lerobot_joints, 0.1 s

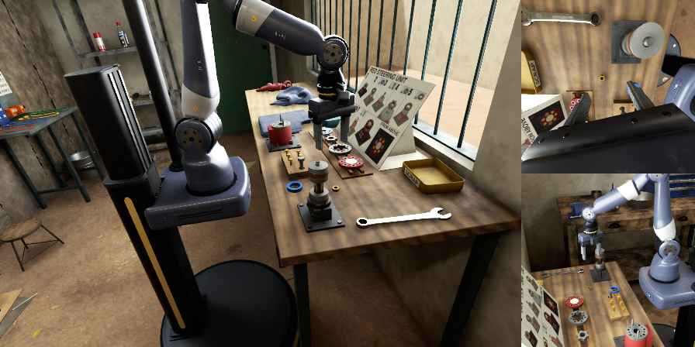R joints 14 18 100 0 62 -121, 417 -91 182, 0 0 -100, -96 -28 0, 68. Torso joints 501. Base. Camera 194 -766 491, 3 87 -48, 99 -10 -12
{"j1.pos": 14.4, "j2.pos": 18.4, "j3.pos": 99.9, "j4.pos": 0.0, "j5.pos": 61.6, "j6.pos": -120.5, "grip.pos": 62, "t1.pos": 500.9, "forward.pos": 0.0, "left.pos": 0.0, "turn_left.pos": 0.0}

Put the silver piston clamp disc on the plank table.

{"j1.pos": 21.0, "j2.pos": 14.2, "j3.pos": 100.1, "j4.pos": 0.1, "j5.pos": 65.8, "j6.pos": -128.9, "grip.pos": 62, "t1.pos": 500.8, "forward.pos": 0.1, "left.pos": -0.1, "turn_left.pos": 0.0}
